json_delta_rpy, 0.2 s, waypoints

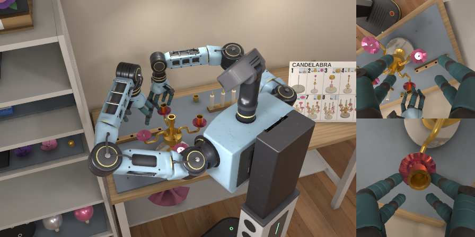R 519 8 216, -2 1 -100, -1 100 1, 38, tips 19 -26 131, 19 28 131, -19 25 131, -19 -25 130. L 383 222 359, 6 -9 -99, 81 58 0, 65, tips 18 40 131, 19 -41 131, -19 -40 131, -19 40 131. Base. Camera -499 751 1285, 57 -47 -68, -65 -76 -3

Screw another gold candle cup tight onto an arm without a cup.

{"right": {"position": {"x": 0.4, "y": -0.2, "z": -0.3}, "rotation": {"roll": 0.0, "pitch": 0.0, "yaw": 0.1}, "grip": 0.31, "thumb": {"thumb_x": 0.0, "thumb_y": 0.5, "thumb_z": 0.1}, "index": {"index_x": 0.0, "index_y": -2.3, "index_z": 0.0}, "middle": {"middle_x": 0.0, "middle_y": 0.9, "middle_z": 0.3}, "ring": {"ring_x": 0.0, "ring_y": -1.7, "ring_z": 0.8}}, "left": {"position": {"x": 0.2, "y": 0.0, "z": -0.1}, "grip": 0.59, "thumb": {"thumb_x": 0.4, "thumb_y": 0.4, "thumb_z": -0.1}, "index": {"index_x": 0.0, "index_y": -0.9, "index_z": 0.0}, "middle": {"middle_x": 0.0, "middle_y": 0.3, "middle_z": 0.0}, "ring": {"ring_x": 0.0, "ring_y": -0.2, "ring_z": 0.0}}, "base": {"forward": -0.1, "left": 0.0, "turn_left": 0.0}}
